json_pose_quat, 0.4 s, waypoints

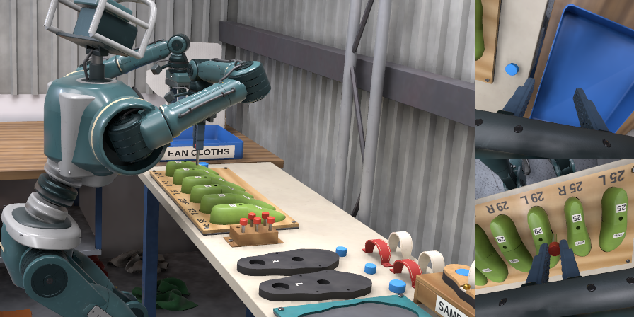R 331 43 138, 0 -1 -100, 9 100 -1, 17. L 400 390 170, 1 0 -100, 0 100 0, 60. Base. Camera -489 -1890 633, 43 87 -24, 90 -43 5
{"right": {"position": [0.331, 0.043, 0.138], "rotation": [0.001, -0.047, -0.999, 0.007], "gripper": 0.017}, "left": {"position": [0.400, 0.390, 0.170], "rotation": [0.005, -0.001, 1.000, 0.001], "gripper": 0.060}, "base": [0.000, 0.000, 0.000]}

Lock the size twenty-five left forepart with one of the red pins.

{"right": {"position": [0.349, 0.178, 0.124], "rotation": [0.000, -0.047, -0.999, 0.003], "gripper": 0.000}, "left": {"rotation": [0.004, -0.001, 1.000, 0.000]}}
